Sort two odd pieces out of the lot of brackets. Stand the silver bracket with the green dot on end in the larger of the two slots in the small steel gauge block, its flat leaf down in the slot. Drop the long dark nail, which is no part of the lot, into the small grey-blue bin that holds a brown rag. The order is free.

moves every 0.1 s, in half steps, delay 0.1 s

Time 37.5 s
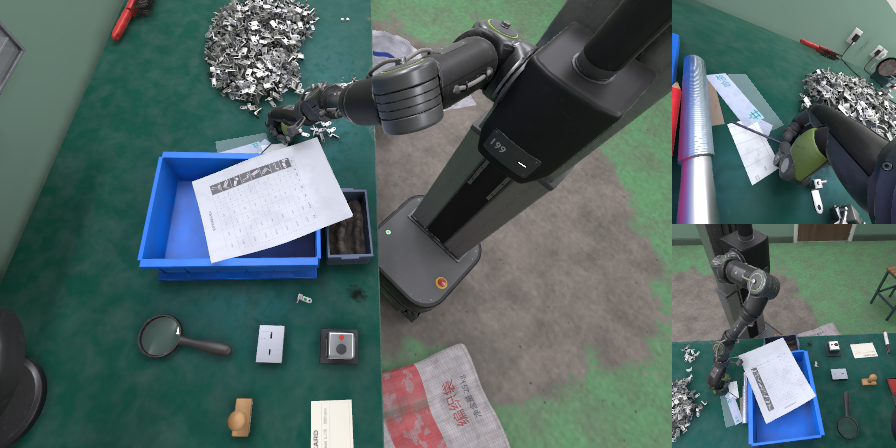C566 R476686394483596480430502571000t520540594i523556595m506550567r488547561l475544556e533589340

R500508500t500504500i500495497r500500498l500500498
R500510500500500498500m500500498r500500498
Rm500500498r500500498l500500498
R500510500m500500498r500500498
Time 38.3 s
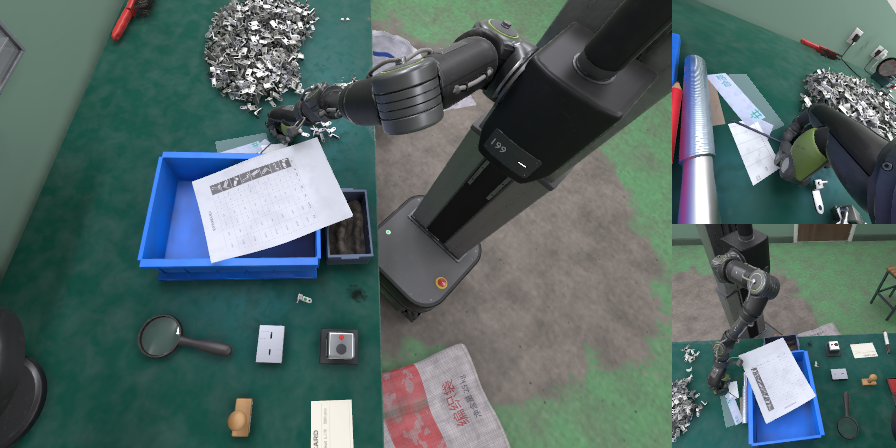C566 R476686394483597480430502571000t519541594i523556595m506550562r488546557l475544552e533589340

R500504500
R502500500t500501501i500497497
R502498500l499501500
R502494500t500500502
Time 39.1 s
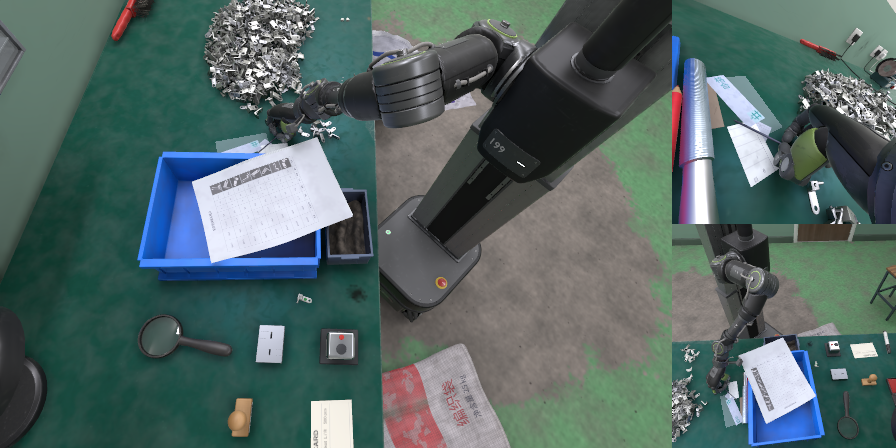C566 R476685394484597480430503571000t519540596i522556595m506550561r488547555l474546551e533587341

Rt500502499i500499500r500500502
R502496500m500500502l500499502
Rt500503499l500500501
R502498500t500503499i500498500m500500499
Rt500503499m500500499r500500499l500500499
R504498502502502498500t500501499i499500500m500500501r500499500l501500500
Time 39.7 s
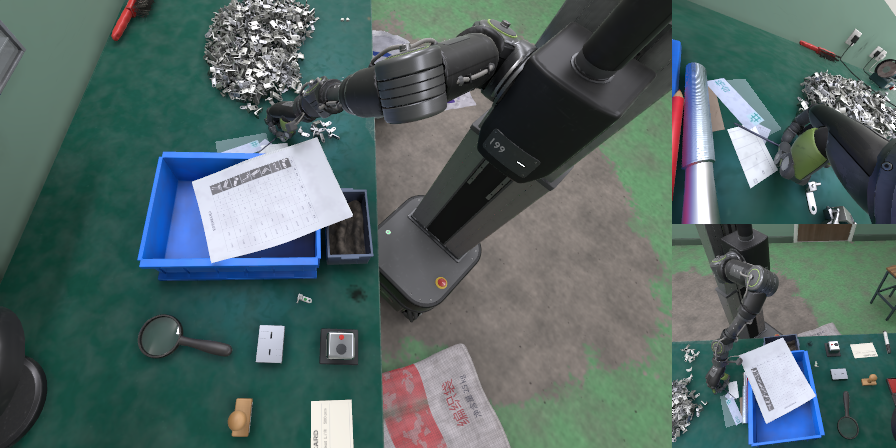C566 R476683394484597480430503571000t519541597i523555594m506550564r488547558l474545554e534585341

R508500505504504494500t500498500i499506501r500500502l500500501
R513500509503508490500t500494500i499510502m500498504r500499505l500499503
R513502509505508488500t500494501i499511503m500498504l500500505
R513502509505508490500i499507502m500499503r500499504l500500504
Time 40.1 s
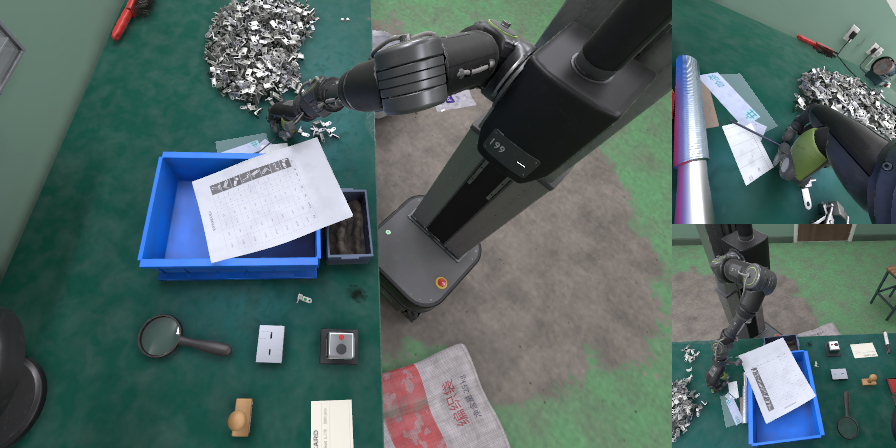C566 R477683396488598483433505574001t519538597i522561596m506549567r488547561l474544555e533583343

R513500509505508490500m500502503l500500502
R510502505
R504504502t500499500
R502504500500500498500
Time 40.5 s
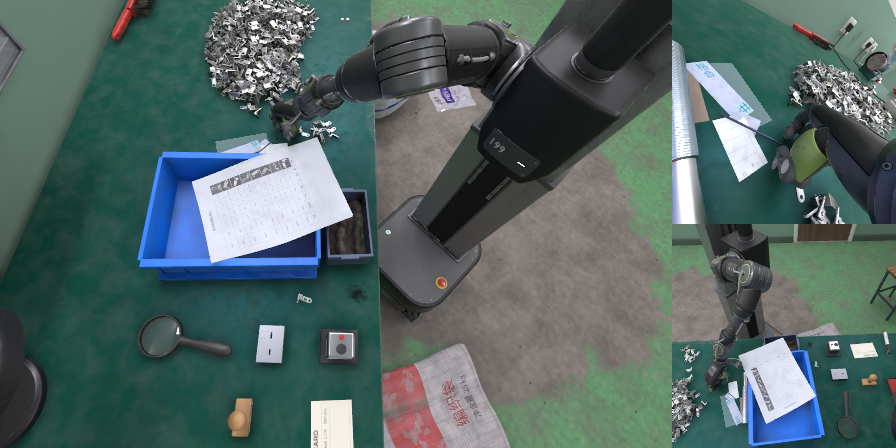C566 R479684397493599486437507577007t519535597i521566597m507550570r488546564l474544558e532579346

hold
R502500498
hold
hold
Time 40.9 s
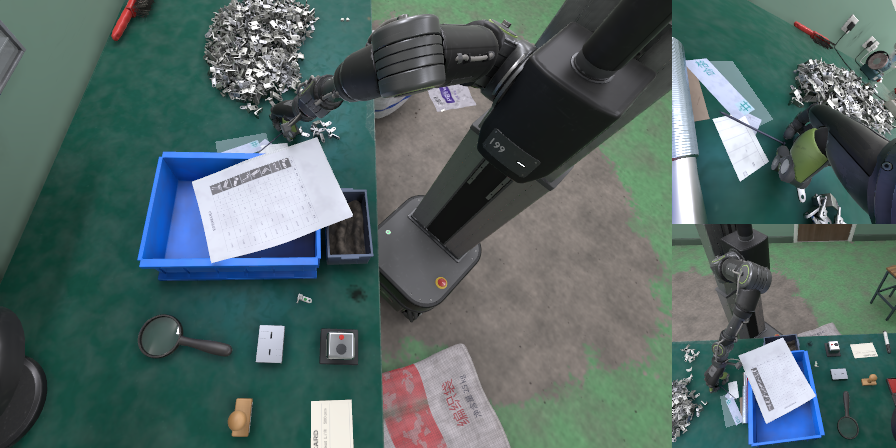C566 R479685397494599486437507577007t519534597i521566597m507550570r488546564l474544558e532579347

R502500500
R502506500
R502510500
R500508498
R502506498t500503500i500497500
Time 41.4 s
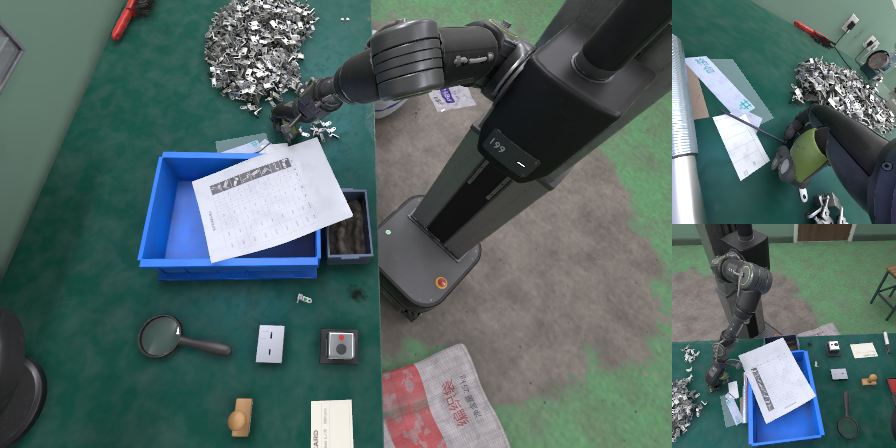C566 R479686397494599486437507577007t519534597i521566597m507550570r488546564l474544558e532580347

Rt500504501i501496500
hold
R502504498t500502501i501496500
Ri500496499
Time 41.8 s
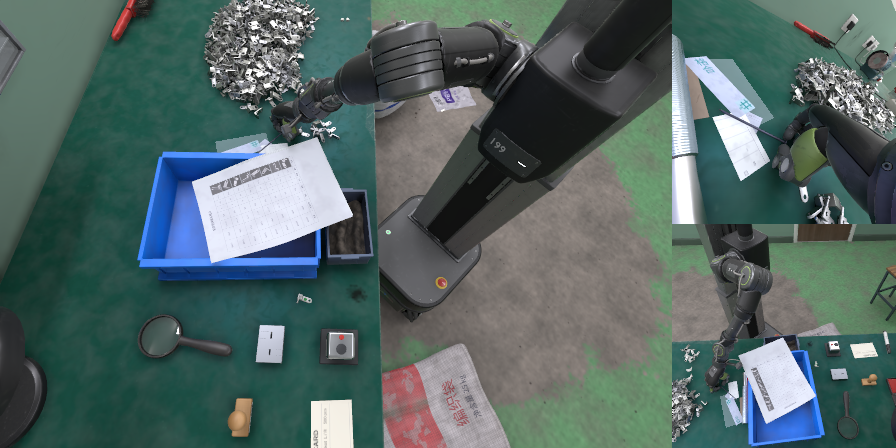C566 R479686397493599486437507577003t519537597i522563596m507550570r488546564l474544558e531581346

Rt500502501i500495499
R500502500i500495499
Rt500501501i500499500
Rt500500499i500499499
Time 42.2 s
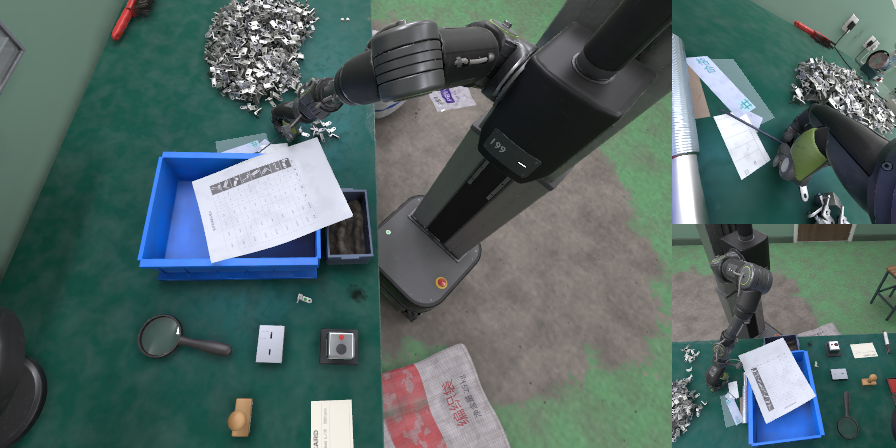C566 R479686397494599486437507577000t519539597i522559596m507550570r488546564l474544558e531580347

R500504500t501503498i501497498m500500497r500500498l500500498
hold
R502502500t501504499r500500497l501500498
Rt500504499i500497498m500500497l501500498
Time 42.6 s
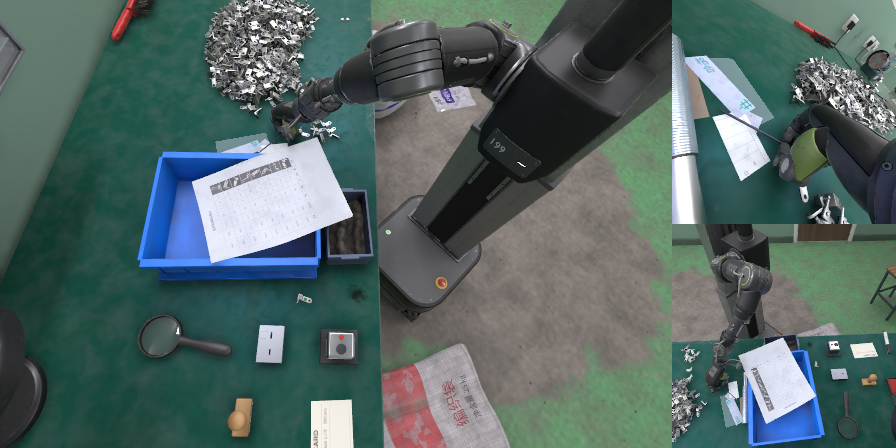C566 R479686397494599486437507577000t519539596i522558596m507550568r488546562l474544556e531581347

Rr500500498
Rm500500497r500500498l500500498
R502498500500500500500
Ri501496498m500500498r500500498l500500498
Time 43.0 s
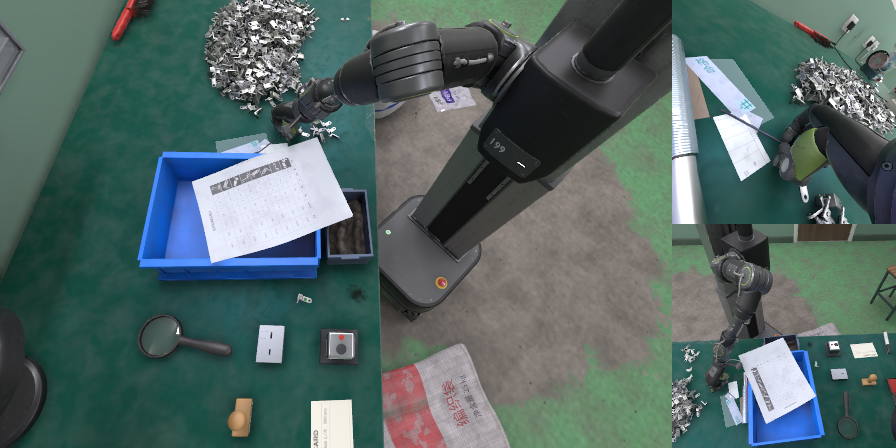C566 R479686397493599486437507577000t519540596i522558596m507550566r488546560l475544555e531581346

R502496500t500503499m500500498r500500498l500500498
R502494500t500501500i501497498m500500498r500500498
R502490500i500498498m500500499r500501499l500501500
R502484500m500500501
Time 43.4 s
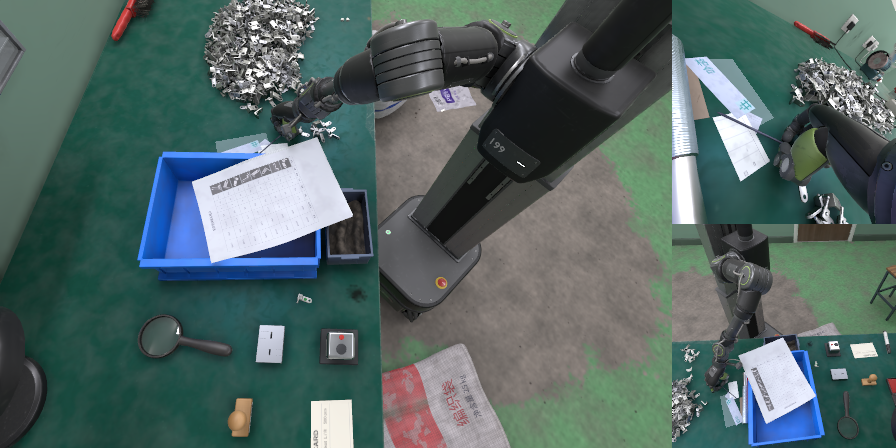C566 R479685397494599486437507577000t519540596i522558596m507550563r488546558l475544552e532580346

R502480498t500501500r500501501
R502478500m500499502l500500501
R502476500
R502482500
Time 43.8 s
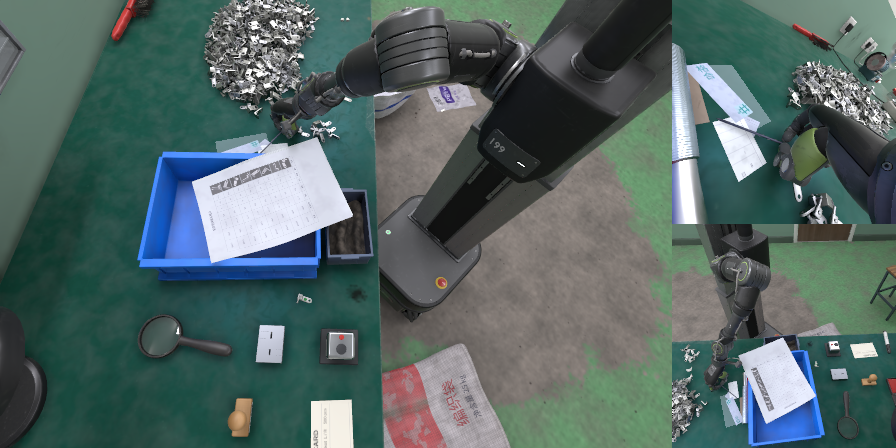C566 R479682397493599486437507577000t519539596i522559596m507550564r488547558l475545553e533576348

hold
hold
hold
R498490498
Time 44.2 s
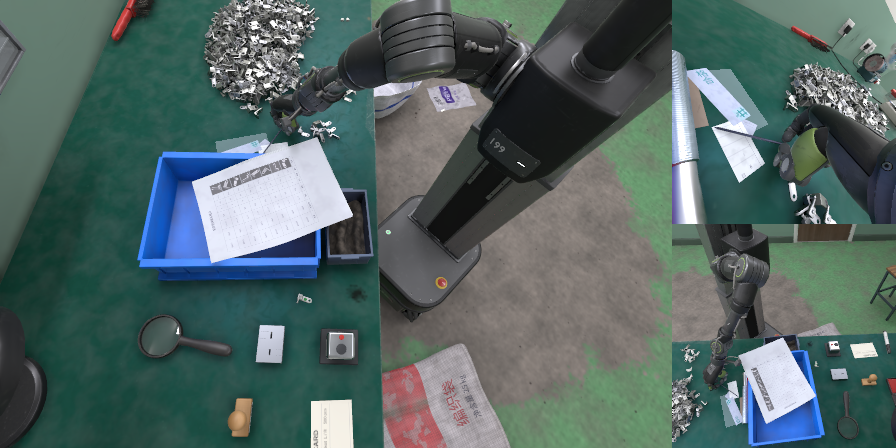C566 R479680397494599486437507577000t518539597i522559596m507549565r488547558l475545553e533574349

R496480496502500498500
R494474494506500496500
R489470491508498493500
R487468487507498489500m500500501l500500501
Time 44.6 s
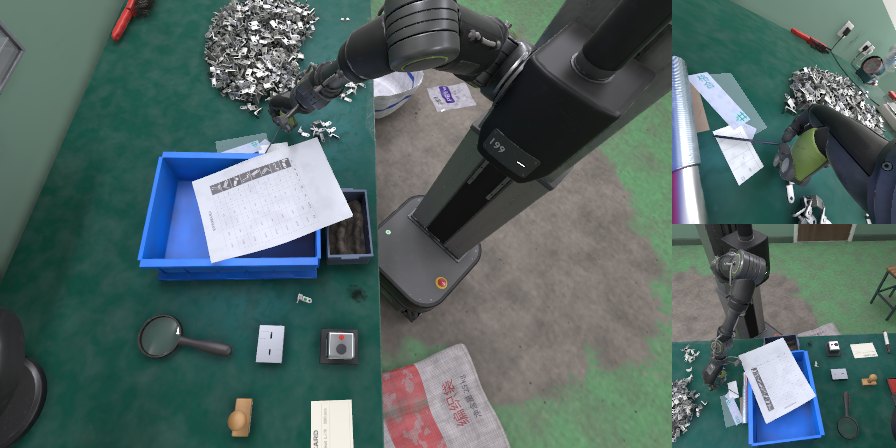C566 R478677397495599487437507577000t518539597i522558596m507549565r488547558l475545553e534570352

R485468485509500487500t500502500i500498500
R485470485511500487500t500502499
R489480489507498491500t500503499i500498499m500501499l500500499
Rt501504499i501497499r500500499
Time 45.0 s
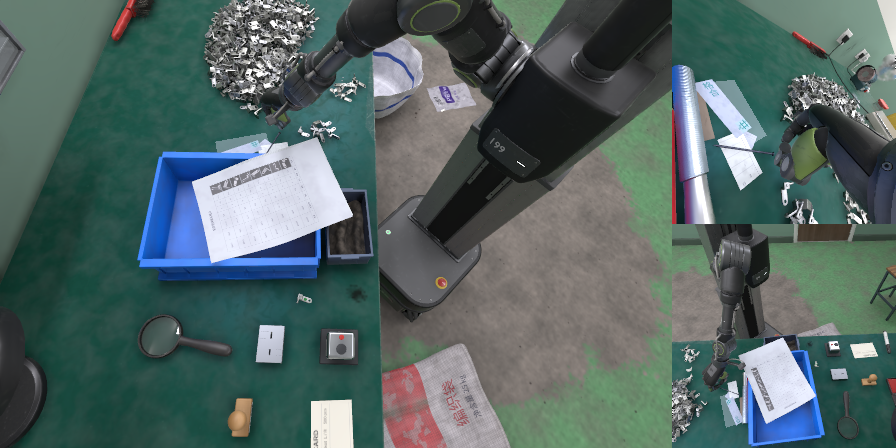C566 R475671394503600494437507577000t519541596i523556595m507549566r488547558l475545554e536562361

Ri501497498m500500498r499500498l500500498
Rt501504499m500500498
R502506500498492502500t500502499i500499499m500500499r500500499
R504518500494482506500t500497500i499504501m500500503r500500502l500500502
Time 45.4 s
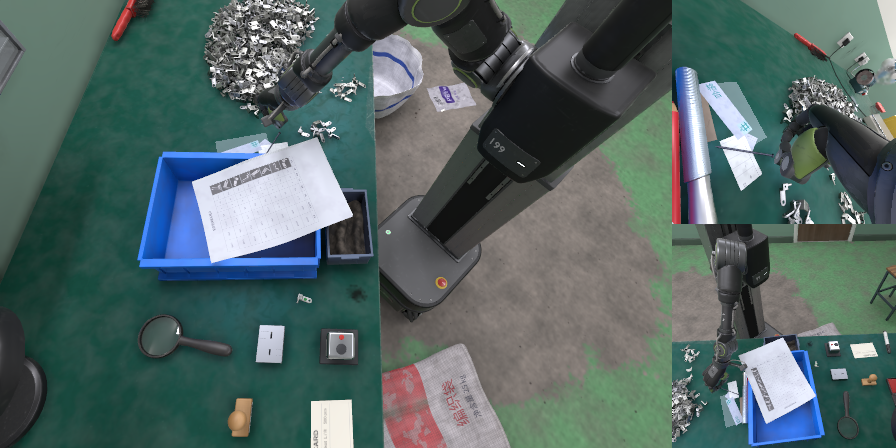C566 R475670394505600495436507577000t519542596i523555595m507550564r488547557l474545552e536561363

R504526500493476509500t499493501i498509502m500500505r500499506l500499503
R504526500493476509500t500492501i499510502m500500505
R504526498493476509500i499508502m500500505
R506526498493474509500i499504501l500500501
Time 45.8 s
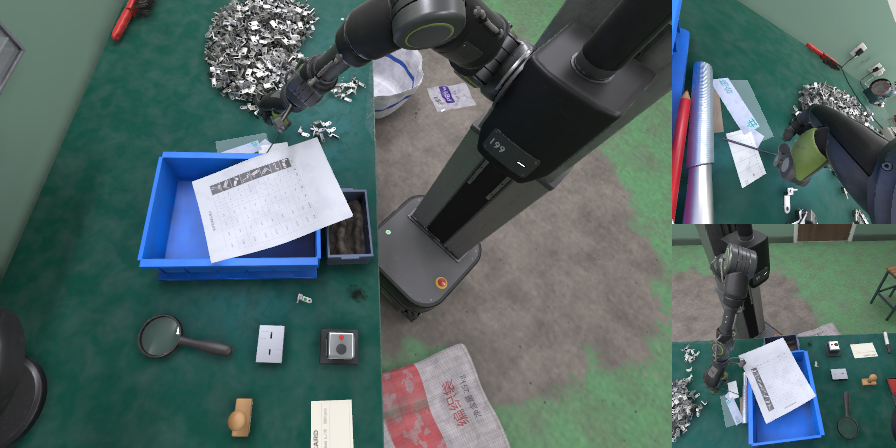C566 R475675394501600491426507566002t518538597i522562596m507550568r488546561l474544555e534567355

R506526500493474509500r500500501l500500503
R504526500491476511500r500500501
R502524500493482509500e487552481
R502522500
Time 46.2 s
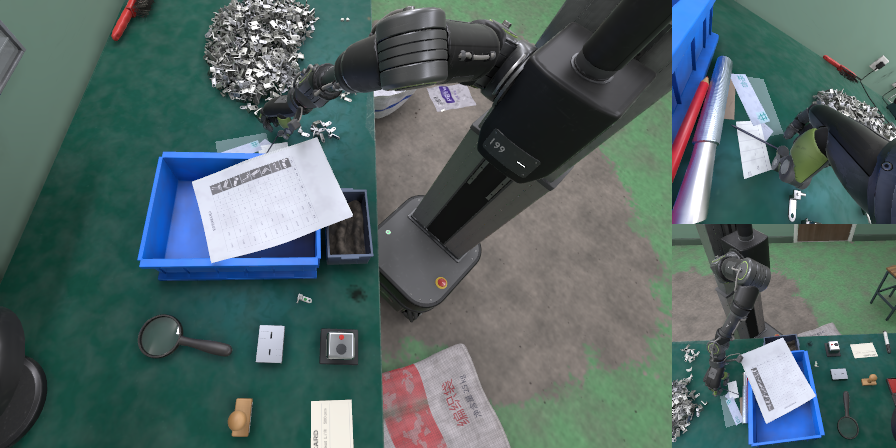C566 R475680393497599485414505551007t519534597i521566597m507550571r488546563l474544557e532578347

R502518498
R502516498
R502512500
R502510500
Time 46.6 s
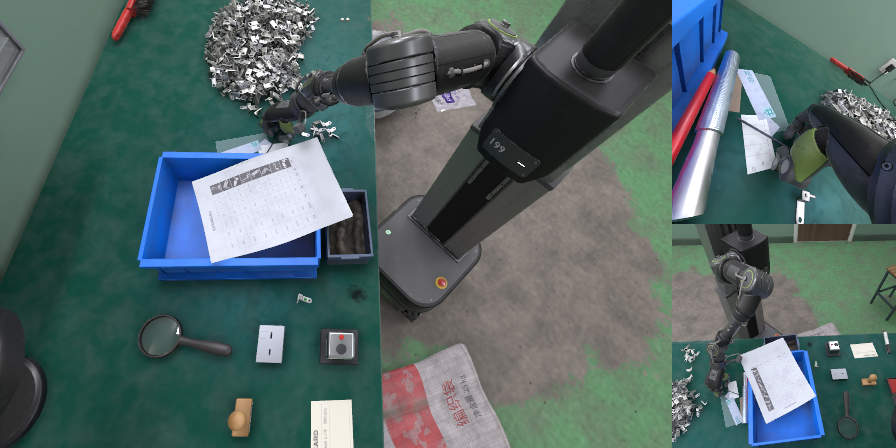C566 R475685393496599484412505548007t519534597i521566597m507550571r488546563l474544558e530584346

R502506500
hold
hold
Rt500503501i501496500
R502506500t500504500i501495499
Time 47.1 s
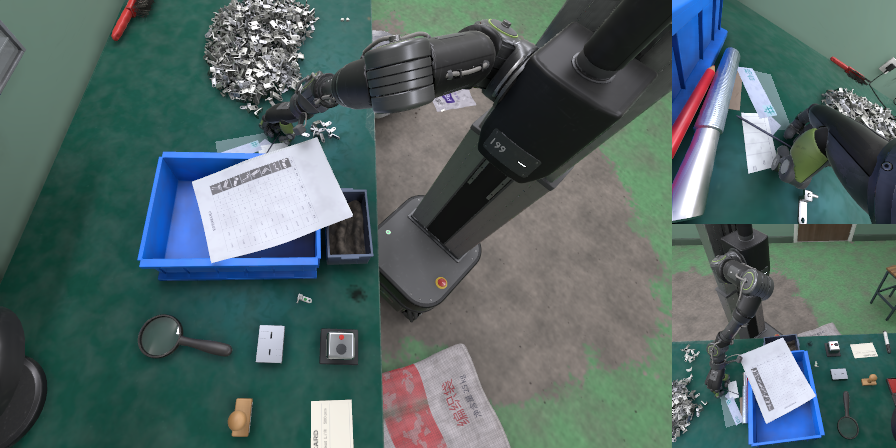C566 R475686393496599484412504548007t519534597i521566597m507550571r488546563l474544558e530586346

R502508498
Ri500495499
Rt499501501i500496499
R500508500i500496499
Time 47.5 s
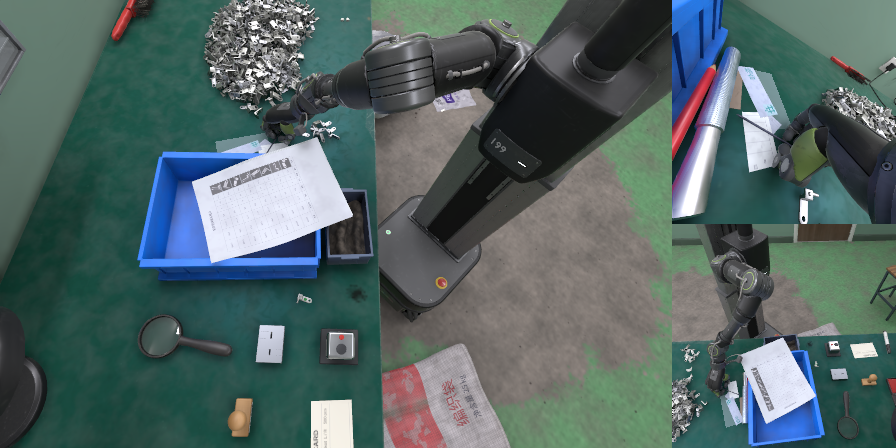C566 R476686393496599484412504548001t519538596i522561596m507550571r488546563l474544558e530586346

Rt499498501i500499500
R500508500t501504498i501495497m500500498r500500499l500500499
Rt502510495i502491494m500499497r500500497l500500498
R500508500t502514493i502489493l501500498
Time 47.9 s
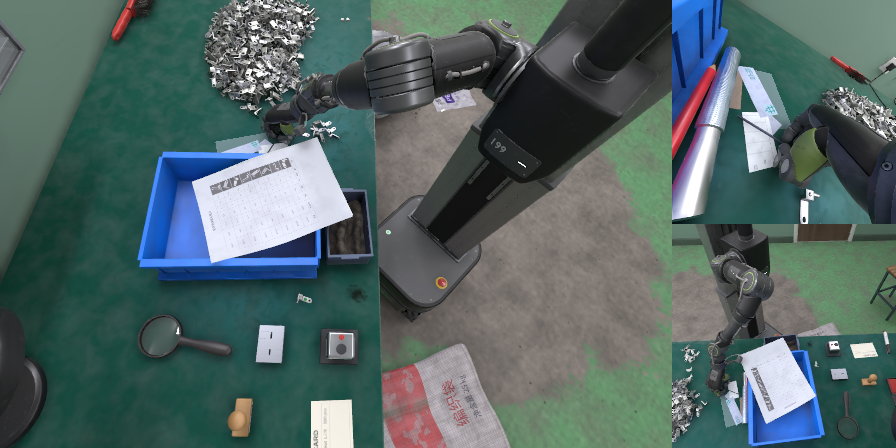C566 R475686393496599484412504548000t519539595i522557594m507550570r488546563l474544558e530586346

R502508498m500500497l501500498
Ri502490494m500500497r500500498l501500498
Rr500500498
Rm500500497r500500498l500500498
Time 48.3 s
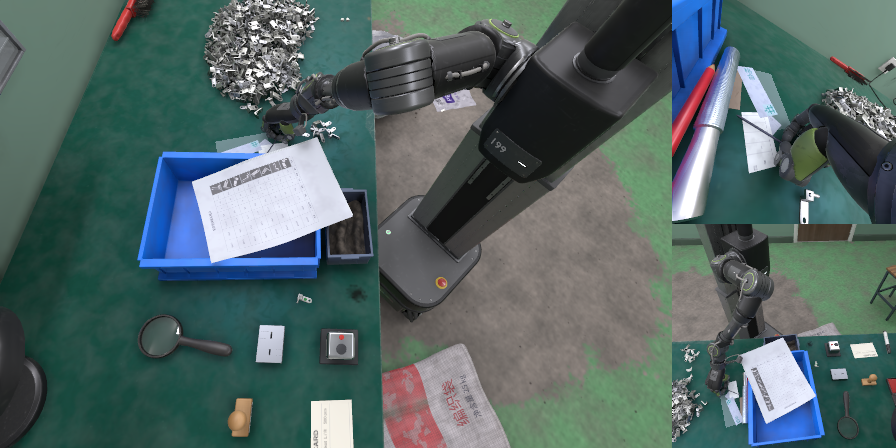C566 R475686393495599484412504548000t519541594i523556594m507549566r488546560l475544555e530586346

hold
Rm500500497r500500498l500500498
hold
R500500500500500500500
R500502498m500501499r500501498l500501499
R502506498502500498500
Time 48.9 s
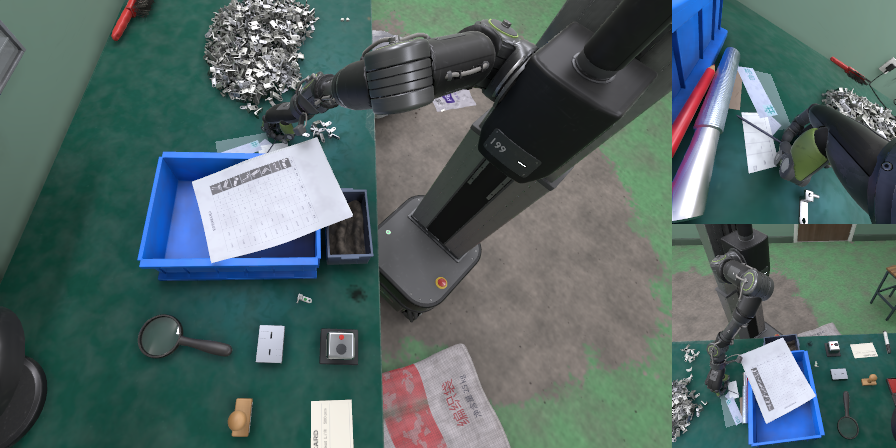C566 R475686393495599484412504548000t519541594i523556595m507549562r488546557l475544553e530586346

hold
hold
R502504498
hold
hold
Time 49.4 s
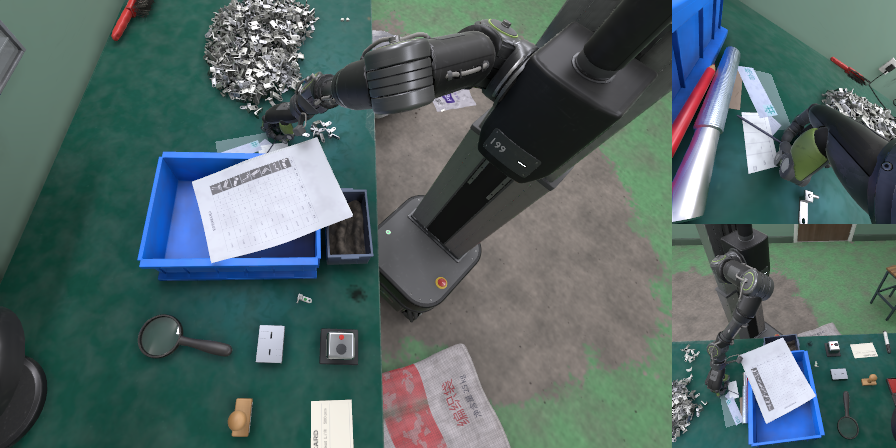C566 R475686393496599484412504548000t519541594i523556595m507550562r488547556l475545552e530586346

hold
R502500498
R502498498
R502494498
R502490498t502511494i503489492m500500499r500501499l500501499
R502486500t501507497i502492494
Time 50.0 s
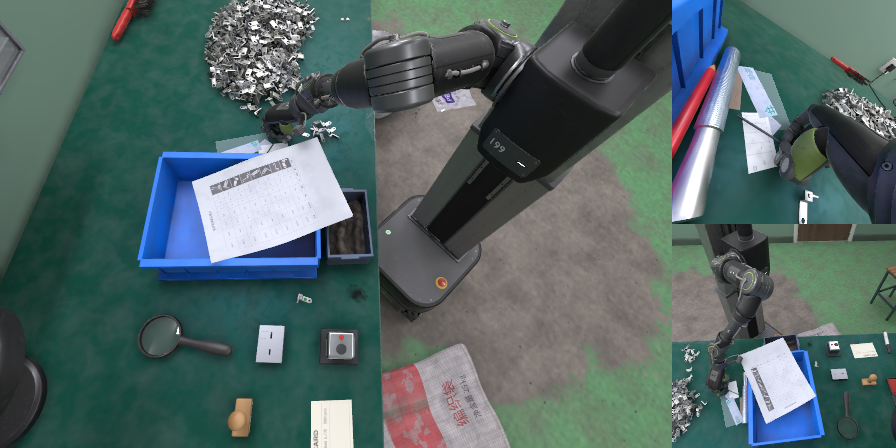C566 R475686393496599484412504548000t519541595i523556595m507550562r488547556l475545552e530585346

R502486500t500503499i501495496
R502486500
Rt501505498i501496498
Rt501507497i501495497
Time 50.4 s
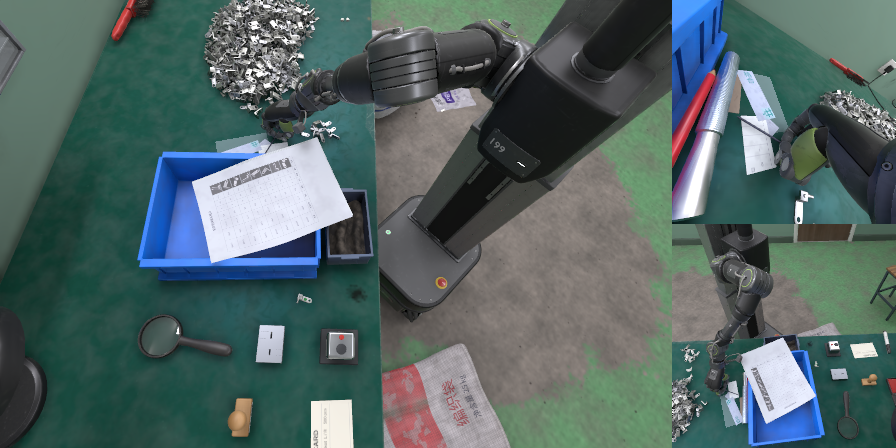C566 R475683393496599484412504548000t519541595i523555594m507550561r488548555l474546551e531583346

R502498500t501509496i501493496
Rt501510495i501492495
Rt502511493i501491493
Rt502512493i501490492
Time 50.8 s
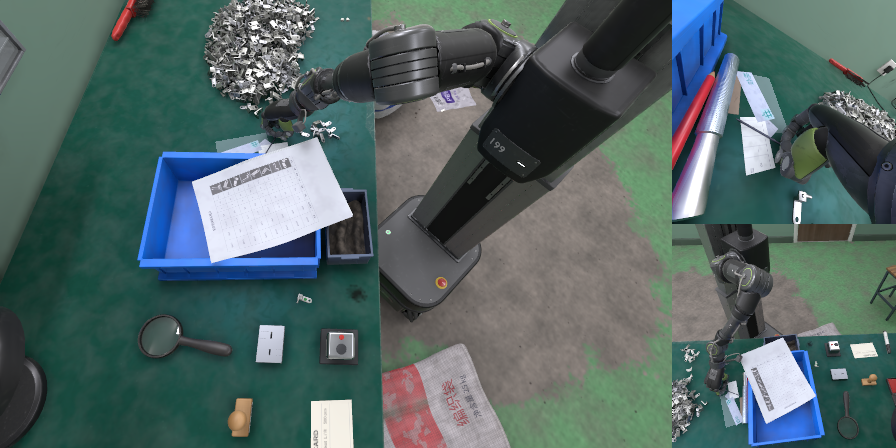C566 R475683393496599484412504548000t519543595i523555595m507550561r488548555l474546551e531582346

Rt502509495i501492494m500500501r500500501l500500501
Rt501500499i500501498m500500505r500498503l501498502
Rt500491502i499509501m500500507r500498505l500499503
Rt499489503i498512502m500501507r500499505l500499506
Rm500501505
Ri499505501m500500504r500500502
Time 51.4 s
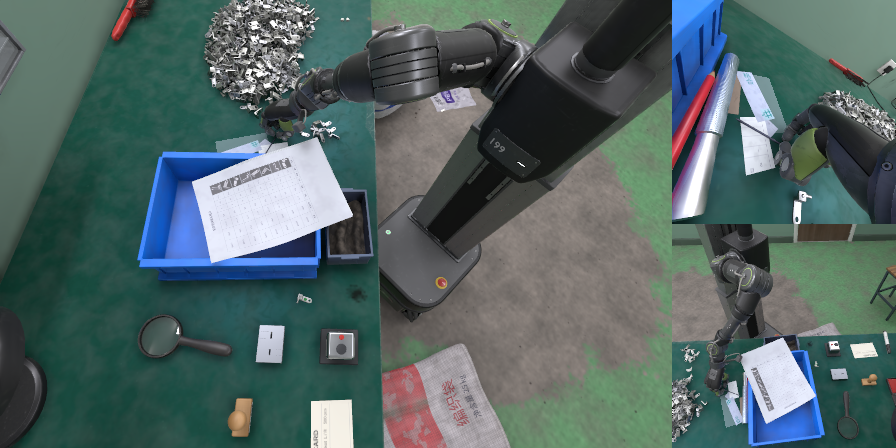C566 R475683393496599484412504548001t519539596i522562596m507550567r488546559l474544554e531582346

Rr500500503l500500502
Rt501500500
R502500502496506504500
R502502506489514511500
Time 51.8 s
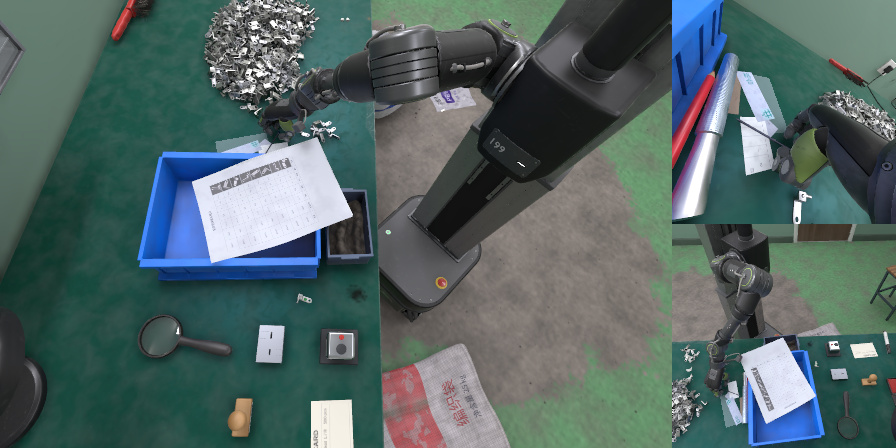C566 R475683393496599484412504548008t518534597i521567597m507550571r488546563l474544558e531582346

R503504508485520517500
R503504508485520517500
R504506504489514513500
R502512502
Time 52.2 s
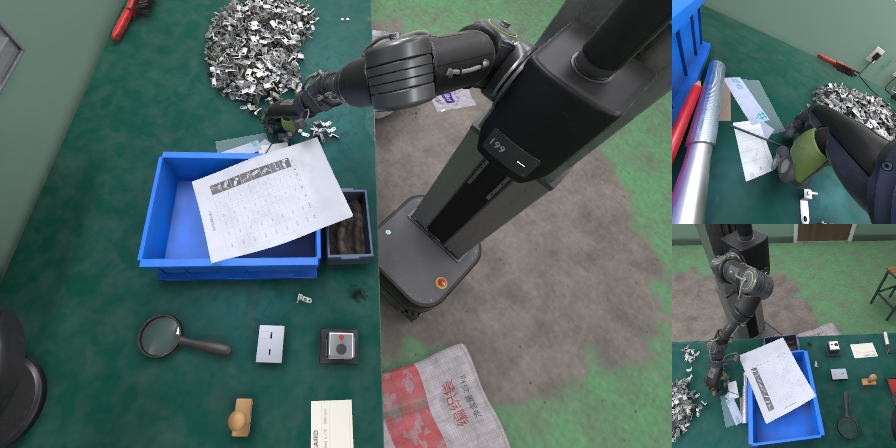C566 R475684394485596477418501558008t519534597i521567597m507550571r488546563l474544558e530585346

R502514500
R500512500
R502510498t499500501
hold
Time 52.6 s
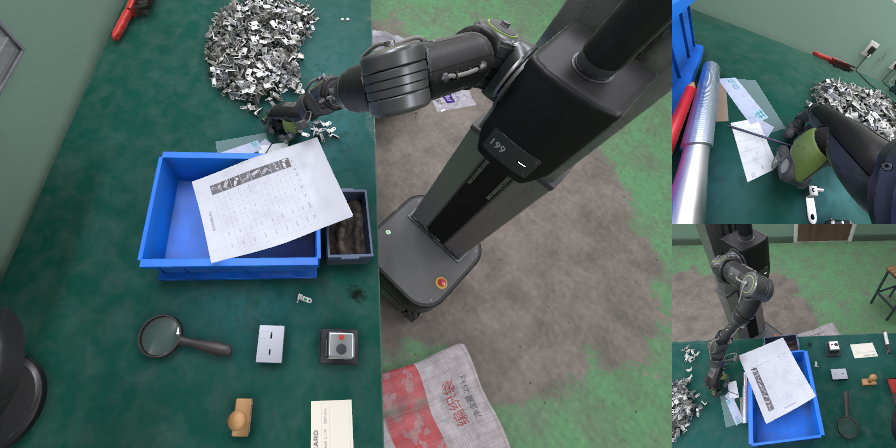C566 R475686395481595475420500560007t519535596i521567597m507550571r488546563l474544558e529588346

hold
Rt499498502i500499500
Rt499502502i500495500
hold
Ri500495499
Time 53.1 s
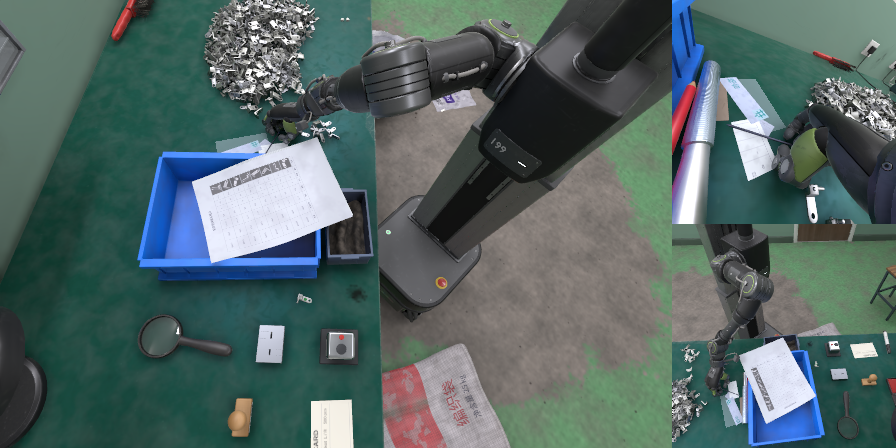C566 R475686394481595475420500560005t519536596i521564597m507550571r488546563l474544558e529588346

Rt499502502i501495499
Ri501495499
R498510500t499497502i501495499
Rt499499501i500499499
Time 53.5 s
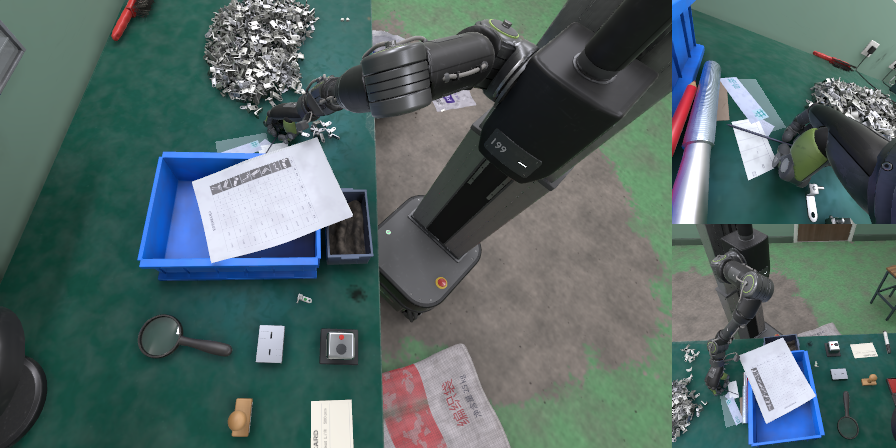C566 R475686394481595475420500560001t519537596i522559596m507550571r488546563l474544558e529588346

Rt500503500i501497498m500500498r500500498l500500498
Rt500506499i501496497m500499497
R500510500t500506499r500500498
R498510498i500497498m500500497r500500498l501500498
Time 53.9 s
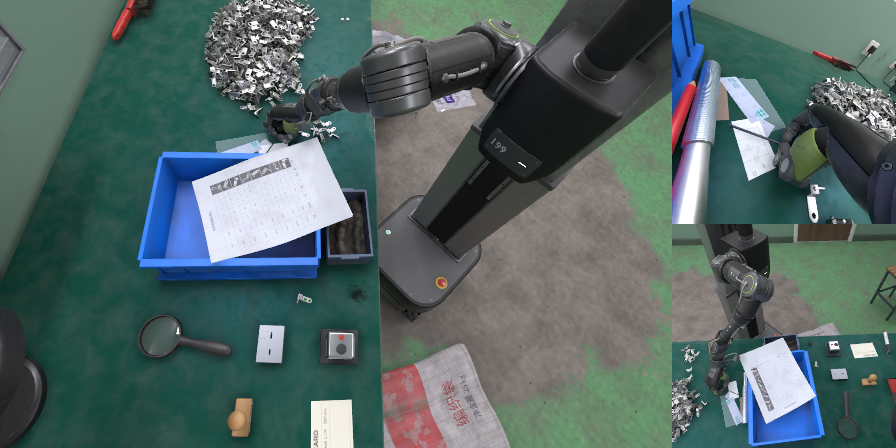C566 R475686394481595475420500560000t520539594i523556594m507550569r488546562l474544557e529588346

R500512498t499504500m500500497r500500498
Rr500500498l501500498
Ri501496498m500500497r500500498l500500498
Rr500500498
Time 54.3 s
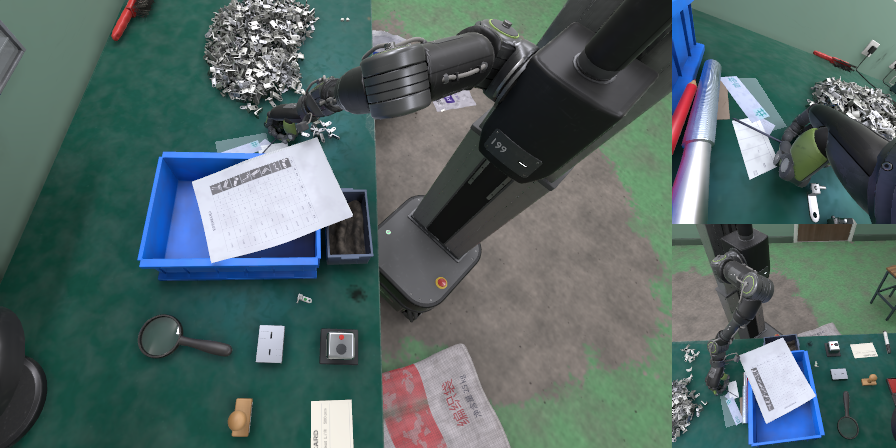C566 R475686394481595475420500560000t520540593i522556595m507550566r488546560l475544555e529588346

hold
Rm500500498r500500498l500500498
hold
hold
Rt500505500i501495497m500501499r500501499l500501499
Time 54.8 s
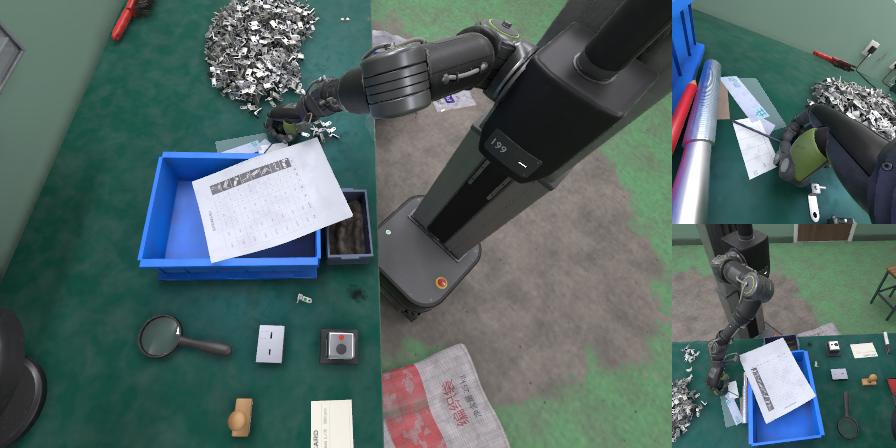C566 R475686394481595475420500560000t520540593i523556595m507550563r488546557l475544552e529588346

R498510500t501511496i502490493
Rt502515492i502487490
Rt502516492i501486490r500501499
R498508500i503486489m500500499
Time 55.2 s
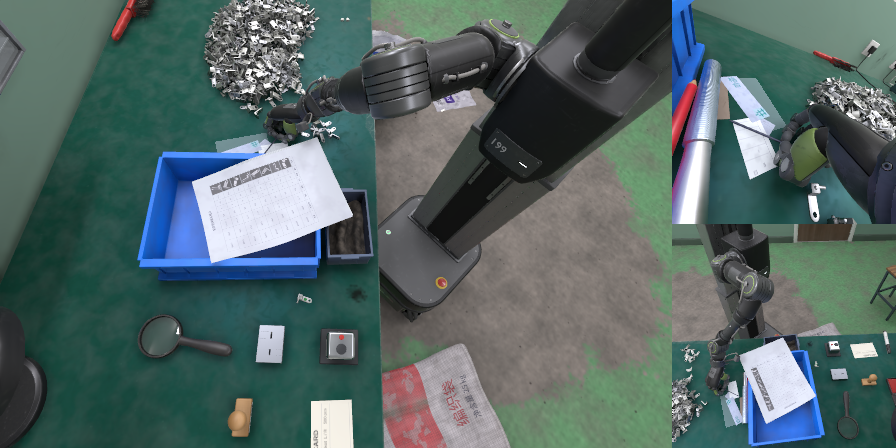C566 R475686394481595475420500560000t520541593i523556595m507551562r488547556l474545551e529588346

R498506500r500501499
R498504500t502516491
hold
hold
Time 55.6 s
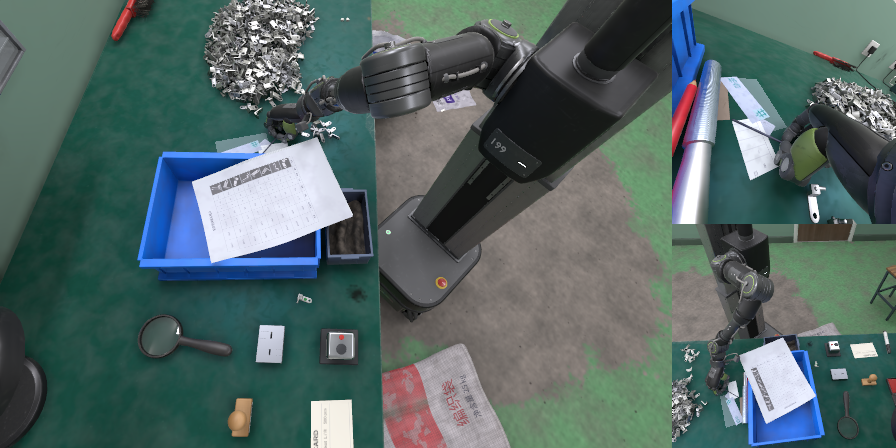C566 R475686394481595475420500560000t520541594i522556596m507551561r488548556l474545551e529588346

R500504500
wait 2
R500502500
R500500500
R500498500
R500494500
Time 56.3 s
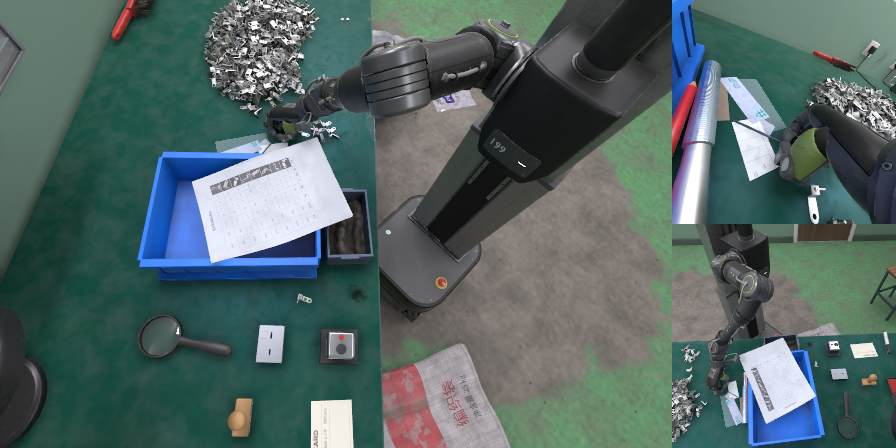C566 R475686394481595475420500560000t519542594i522556596m507551561r488548556l474545551e529588346

R502490498
R502486498t502512493i503487490r500500499l500501499
R502482498t501507496i502491492m500500499
R502480500t501505498i502492494
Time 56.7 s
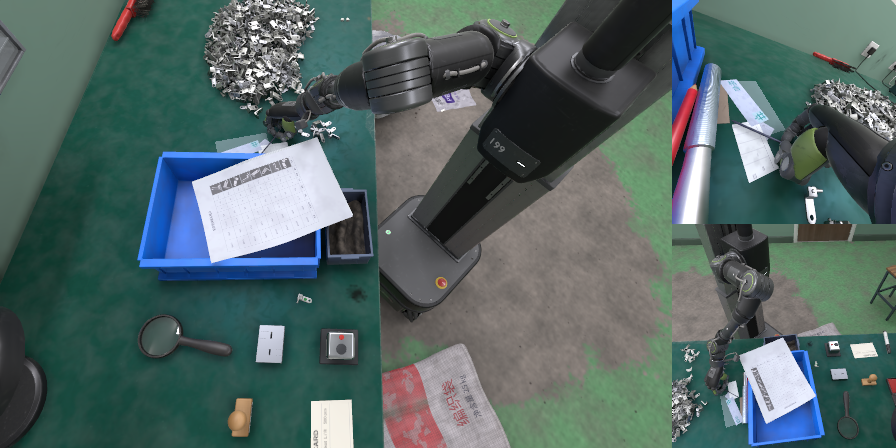C566 R475684394482595475420500560000t519542595i522557597m507551561r488548555l474546551e530586346

R502476500t501505497
R502474500
R502482500
R502492500
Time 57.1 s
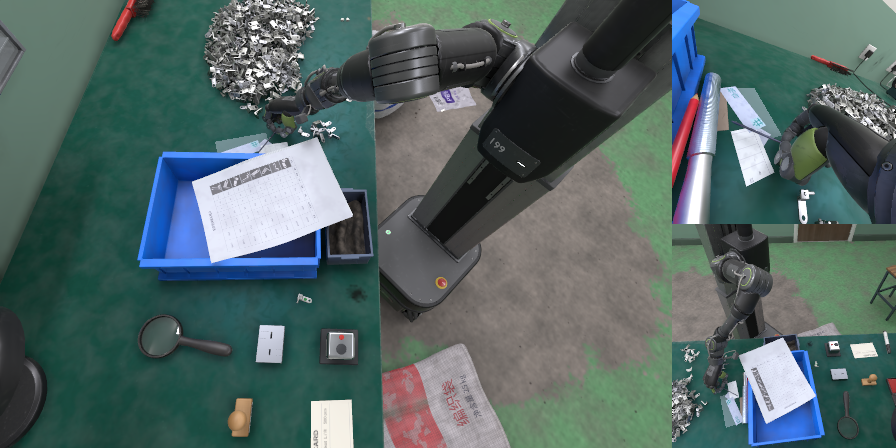C566 R475680394481595475420500560000t519542595i522556596m507551560r488548555l474546550e531582346

hold
hold
hold
R506472498496508494500
R512446495491514489500
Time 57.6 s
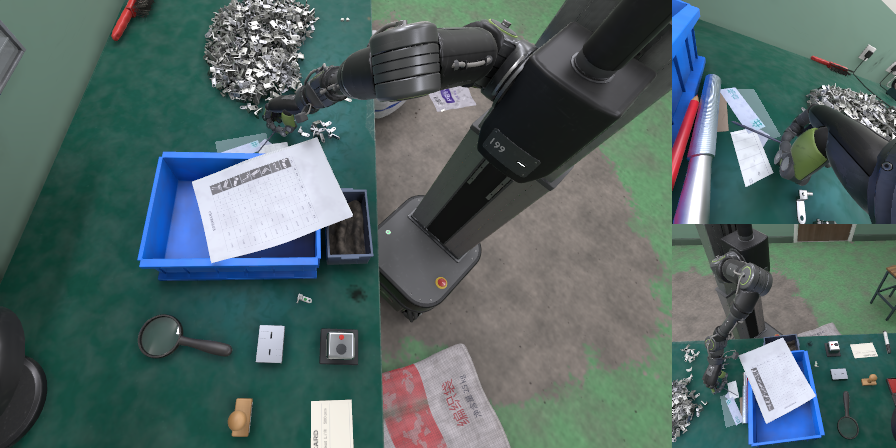C566 R475679394482595475420501560000t519542595i522556596m507551560r488548555l474546550e531581347

R516428493487516487500t501507496i502492493m500500501e536398551
R516426495487518485500t501509495i502490492e546394573
R516428493489518483500t502511494i503489491
R515440487491514485500t502512492i503487489
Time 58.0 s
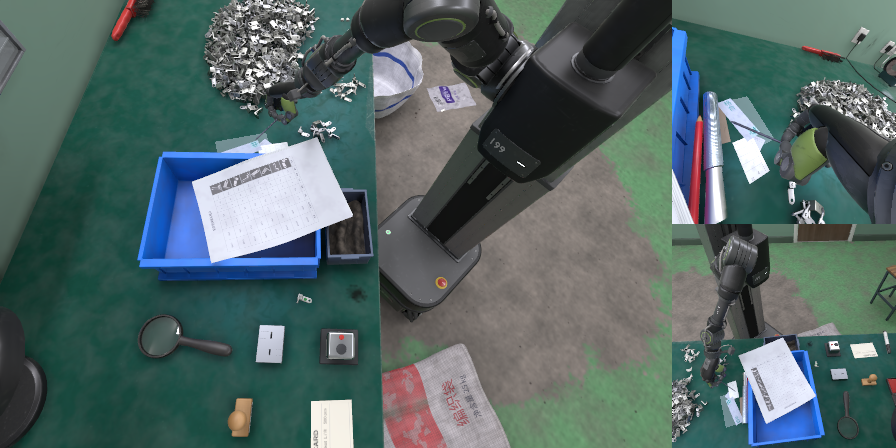C566 R478665393488594469429514569000t519542595i523556596m507551561r488548555l474546550e538562356

R515450481493510486500t502514490i503486488e554432664
R514454477495508486500t503515489i504485487e548462629
R519458462499504480500e540480557
R529460436502500470500e532486498
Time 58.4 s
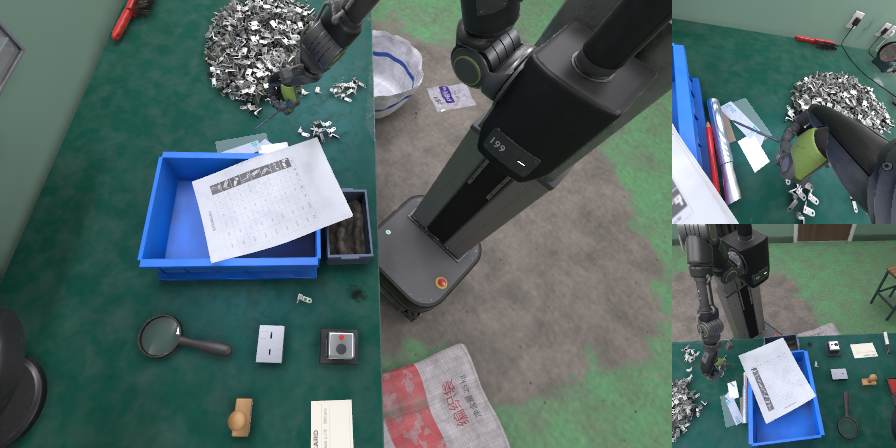C566 R481655389494594465437524574000t519542595i522557596m507551561r488548555l474546550e550547384

R536462415503496464500e522490472
R537470411503496462500e509496461
R538476417505492462500e502502452
R539480427508486469500e503504456
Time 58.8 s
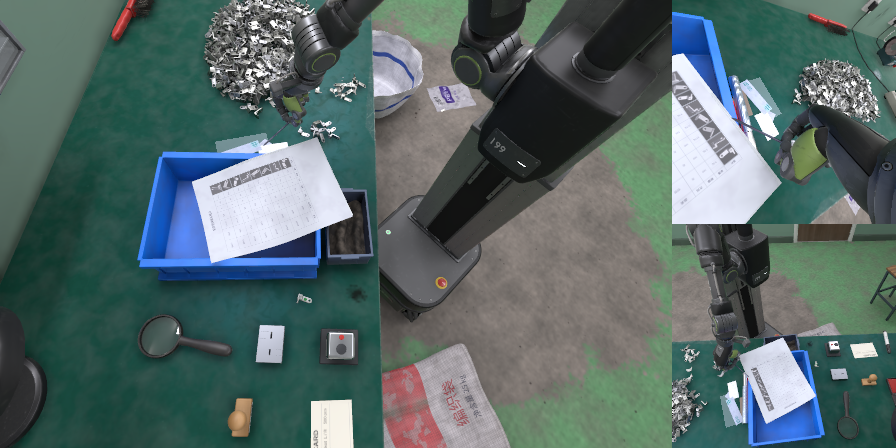C566 R489648373518593468443537574000t519542594i522557597m507551561r488548555l474546550e555544380

R539484433510480477500e510502467
R543484437513472487500e520498472
R548484442516466493500e528496474
R548486448516464495500
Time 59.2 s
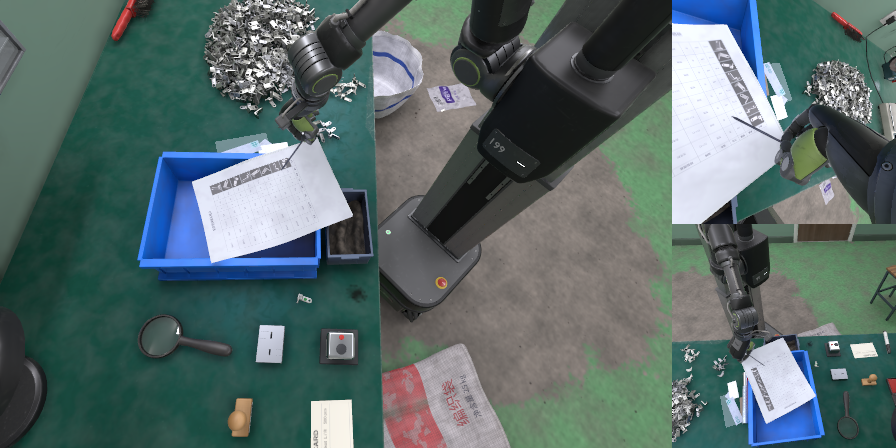C566 R497644360535592480437539567000t519542594i522557597m507551561r488548555l474546550e557545372

R545488453514466495500
R541490457514466495500
R543490457516464495500
R543488457516464495500t503513491
